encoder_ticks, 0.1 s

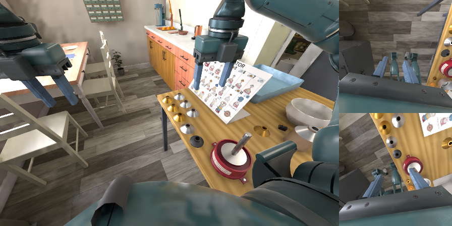R joints 120 59 -89 115 117 -108 69, 360 -249 1121, -1 0 -100, -15 -99 0, 73. L joints 125 37 -100 101 119 -97 53, 418 147 1119, 0 1 -100, -16 -99 -1, 41. Torso joints 365. Base. Head -20 44. Camera 108 -29 1297, 68 -25 -69, -34 -94 0
3416,2718,1040,3351,3376,820,2829,73,3472,2472,905,3193,3400,949,2654,41,365,0,0,2048,1821,2546

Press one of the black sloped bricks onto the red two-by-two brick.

3418,2716,1041,3354,3380,820,2835,73,3474,2477,906,3199,3401,949,2654,41,365,13,-12,2050,1821,2546
